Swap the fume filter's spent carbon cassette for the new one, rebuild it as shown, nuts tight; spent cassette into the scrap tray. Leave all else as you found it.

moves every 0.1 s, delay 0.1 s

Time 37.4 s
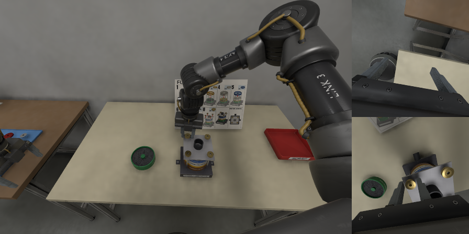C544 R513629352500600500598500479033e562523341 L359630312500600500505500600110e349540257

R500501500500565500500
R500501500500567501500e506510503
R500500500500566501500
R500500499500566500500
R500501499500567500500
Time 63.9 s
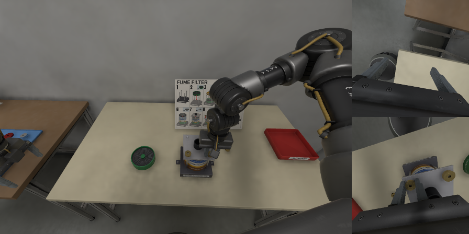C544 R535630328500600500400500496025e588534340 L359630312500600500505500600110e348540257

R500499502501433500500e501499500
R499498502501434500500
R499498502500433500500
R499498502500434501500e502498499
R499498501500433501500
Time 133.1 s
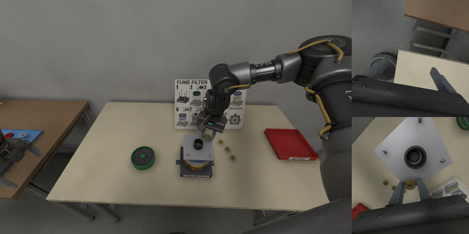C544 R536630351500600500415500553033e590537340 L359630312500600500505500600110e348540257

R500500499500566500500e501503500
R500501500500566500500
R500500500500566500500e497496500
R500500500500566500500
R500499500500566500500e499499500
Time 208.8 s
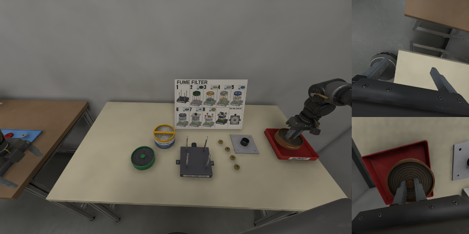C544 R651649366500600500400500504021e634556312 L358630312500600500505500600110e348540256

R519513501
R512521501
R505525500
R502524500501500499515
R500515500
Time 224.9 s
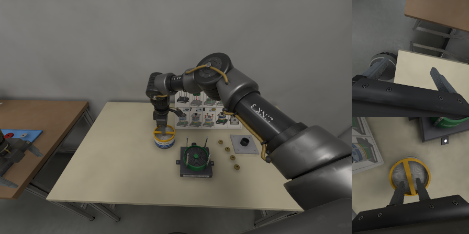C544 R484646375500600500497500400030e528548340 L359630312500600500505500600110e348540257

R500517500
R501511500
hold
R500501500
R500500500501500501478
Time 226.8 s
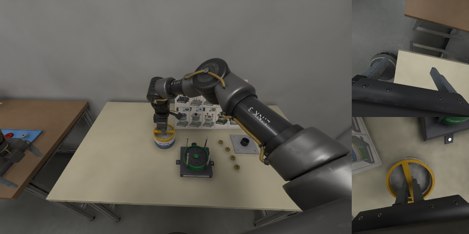C544 R484648375500600500497500400013e528551339 L359631312500600500505500600110e349540256

R510443492
R517443485
R527453477
R536466468
R544481462
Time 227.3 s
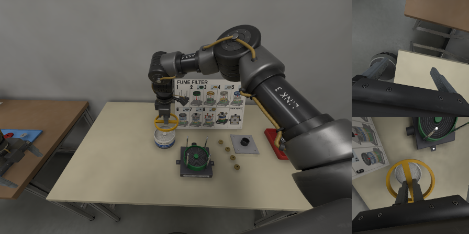C544 R489623370500600501497501400013e540532341 L359630312500600500505500600110e349540257

R547492459
R549499458
R548501458
R544502461
R538503466
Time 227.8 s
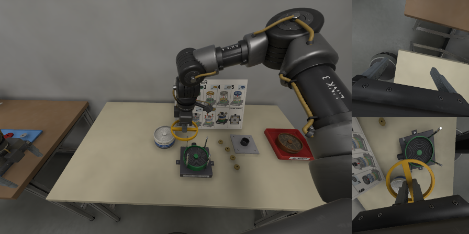C544 R511618351500600501497501400013e567525341 L358630312500600500505500600110e348540256

R528506475e526501497
R519509483e515502498
R509509491
R504508496
R501506499
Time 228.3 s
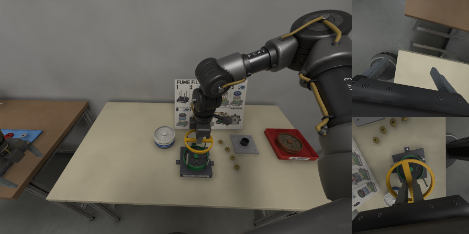C544 R523621340500600500497500400013e579526340 L358630312500600500505500600110e348540257

R501505499
hold
hold
R500500500
hold
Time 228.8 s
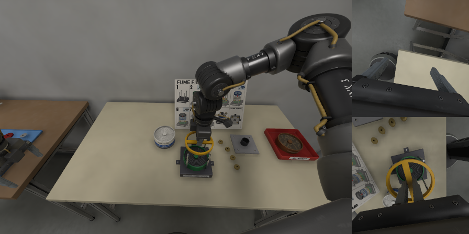C544 R524623340500600500497500400013e579528340 L359630312500600500505500600110e348540257

hold
R500506500
R500512501
R500516501
R499515501
R500515499
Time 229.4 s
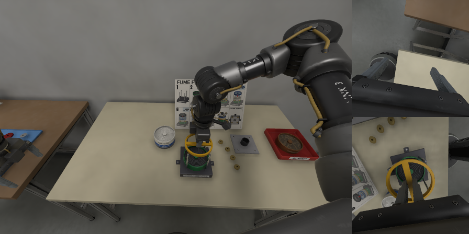C544 R524628340500600500497500400013e578531341 L359630312500600500505500600110e348540256

R500514499
R500509499
hold
hold
hold
R500510500
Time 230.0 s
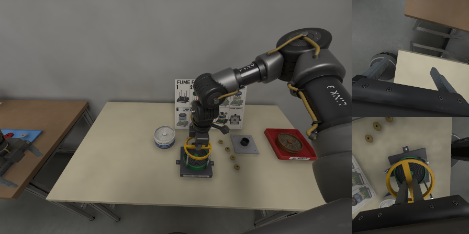C544 R524633340500600500497500400013e577535342 L359630312500600500505500600110e348540256

R501520500
R501530500
R500532501
R500528500
R500521499e495514502
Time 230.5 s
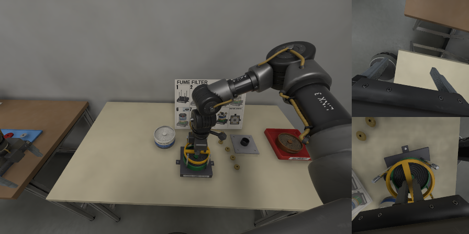C544 R524644340500600500497500400013e576542344 L359630312500600500505500600110e348540256

R500514499
R500509499
R500505500
R501504500
hold
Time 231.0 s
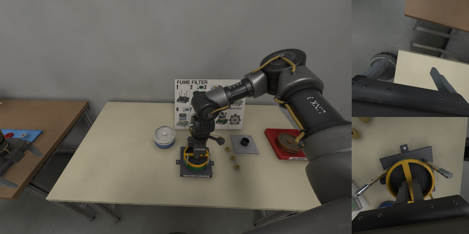C544 R524650340500600500497500400013e575547345 L359630312500600500505500600110e348540257

R501501500500500500517
hold
hold
hold
hold
hold
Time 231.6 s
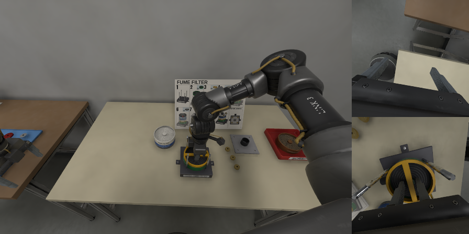C544 R524650340500600500497500400030e575548345 L359630312500600500505500600110e348540256

R500490500
R500478500
R500462500
R500453499
R500452499
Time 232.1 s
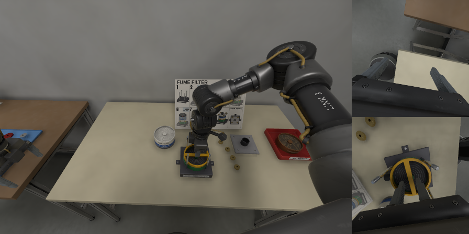C544 R524640340500600501497501400030e576542344 L359630312500600500505500600110e348540256

R498458501499500500506e502466492
R492467508e495472494
R483475516e485481497
R471486526
R460494535
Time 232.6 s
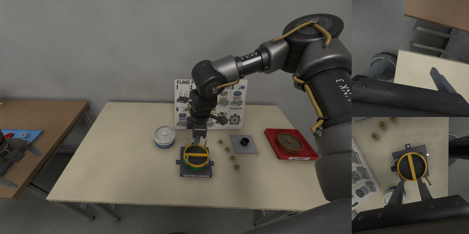C544 R519623344500600500497500400036e576528341 L358630312500600500505500600110e348540257

R454499540
R453501541
R453504541501501500500
R454510540
R458522537
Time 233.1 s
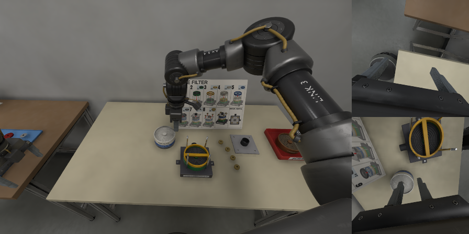C544 R498623363500600499496499400036e554530342 L359630312500600500505500600110e349540257

R464534533
R474542524
R484543515
R493536507
R499527503
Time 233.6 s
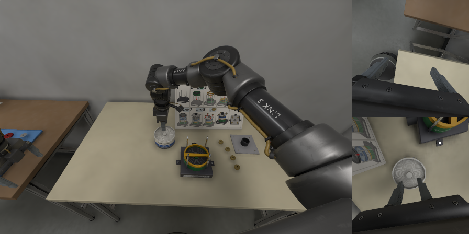C544 R484640375500600499496499400036e531544340 L359631312500600500505500600110e349540256

R500518501
R501512500
R500507500
R500504501
R500502501
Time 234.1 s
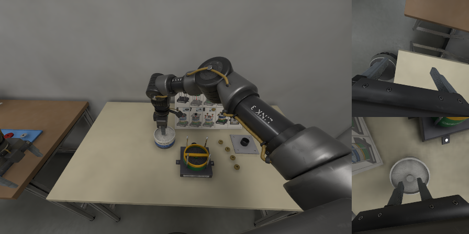C544 R483647375500600500496500400036e528551340 L359630312500600500505500600110e349540257

R501501500
hold
hold
hold
R500507499
R501515499
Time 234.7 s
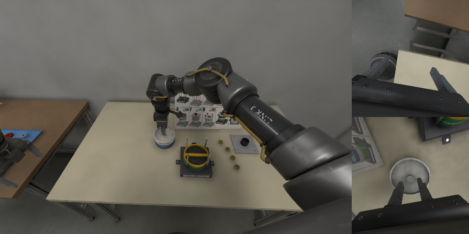C544 R484647375500600500496500400036e528552340 L359630312500600500505500600110e349540257

R501520499
R501518500
R500511500
hold
hold
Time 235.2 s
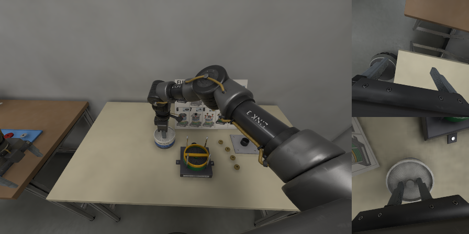C544 R484654375500600500496500400036e527557339 L359630312500600500505500600110e348540256

R500500500500500500476
hold
hold
hold
hold
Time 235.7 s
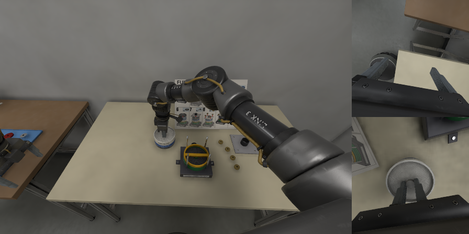C544 R484655375500600500496500400021e527557339 L359630312500600500505500600110e348540257

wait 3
R501490500
R501479500
R501462499
R502452497
R505444496
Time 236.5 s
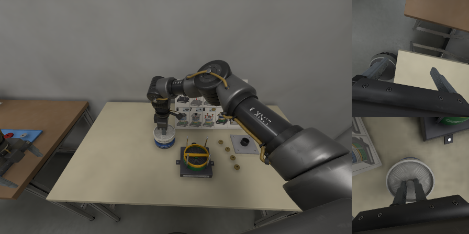C544 R484648375500600500496500400020e529552340 L359631312500600500505500600110e349540256

R509443493
R515445487
R521450480
R531463472
R539476466e549474501
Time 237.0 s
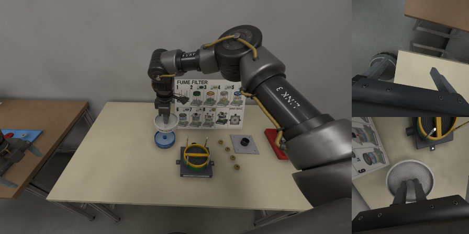C544 R489621370500600501496501400020e540532341 L359631312500600500505500600110e349540256

R544489462
R545496460
R545500460
R544500461
R540502465
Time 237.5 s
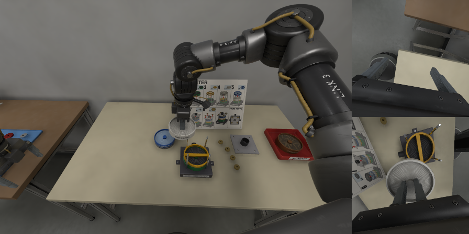C544 R509615353499600501496501400020e565524341 L358630312500600500505500600110e348540257

R533504470
R523507479
R514509486
R507509493
R503508497
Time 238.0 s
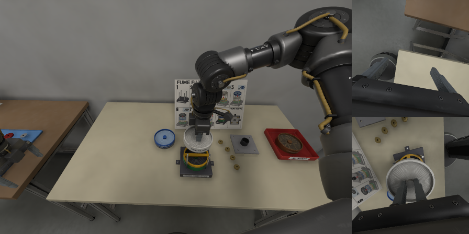C544 R523617340500600500496500400020e579525339 L358630312500600500505500600110e348540257

R501505500
R500504500
hold
hold
hold
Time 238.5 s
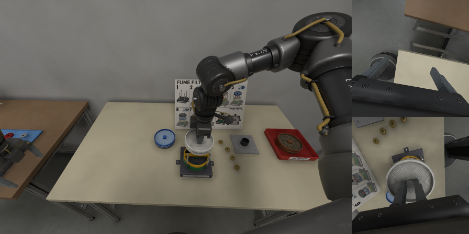C544 R524620340500600500496500400020e580527340 L358630312500600500505500600110e348540257

R500505499
R501511499
R501516500e496508503
R501516501
R500515500
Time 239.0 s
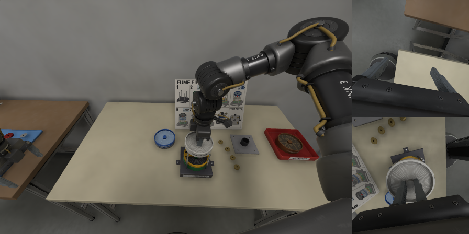C544 R524624340500600500496500400020e579529341 L359631312500600500505500600110e348540257

R500514499
R501509499
hold
R500500500
hold
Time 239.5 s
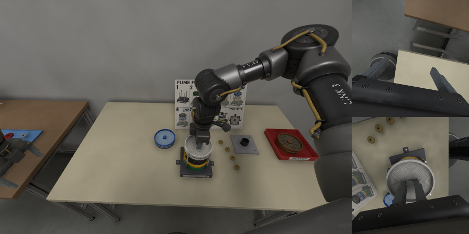C544 R524629339500600500496500400020e579533342 L359631312500600500505500600110e348540257

hold
hold
R500508500
R501518500
R501525500
R500526501
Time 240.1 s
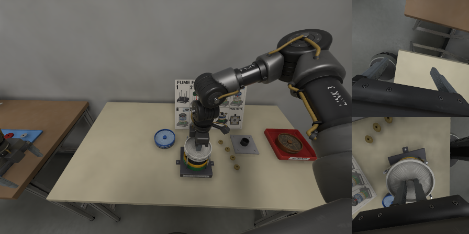C544 R524633340500600500496500400020e578535343 L359631312500600500505500600110e348540257

R500522500
R500517499
R500510499
R500507499
R500504500
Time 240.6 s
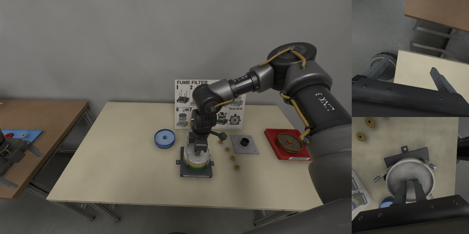C544 R524642339500600500496500400020e577543344 L359631312500600500505500600110e348540257

R500503500
R500502500
R500501500500499500516
hold
hold
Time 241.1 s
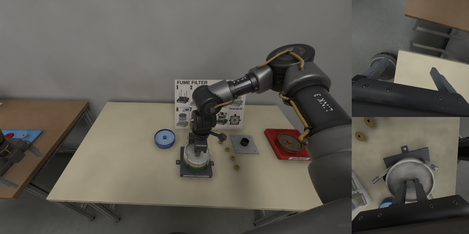C544 R524643340500600500496500400030e577544344 L359631312500600500505500600110e348540257

hold
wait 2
R500493500
R500485500
R500474500
R500468499e503474495
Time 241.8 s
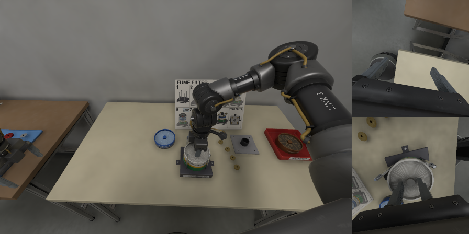C544 R524640340500600500497500400036e577542344 L359631312500600500505500600110e348540256

R500466500e502472494
R499469501
R493473506
R485478514
R473486525
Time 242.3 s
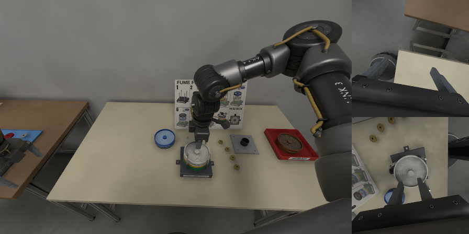C544 R522625341500600500497500400036e578531342 L358631312500600500505500600110e348540257

R463494532
R456498537
R455500539
R456503539
R457508538
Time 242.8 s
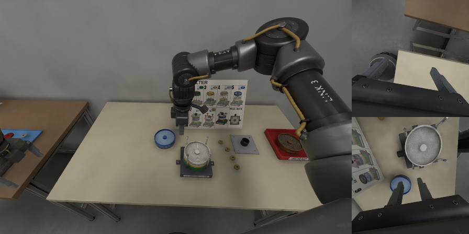C544 R504622357500600499497499400036e561530343 L359631312500600500505500600110e349540256

R459519536501500500500
R464531533
R471543526
R479549520
R488549512
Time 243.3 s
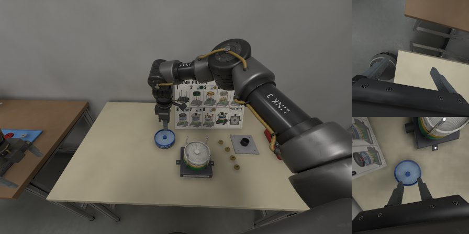C544 R486635373500600499496499400036e536541341 L359631312500600500505500600110e349540257

R495543507
R499532503
R500522501
R500514500
R500510499
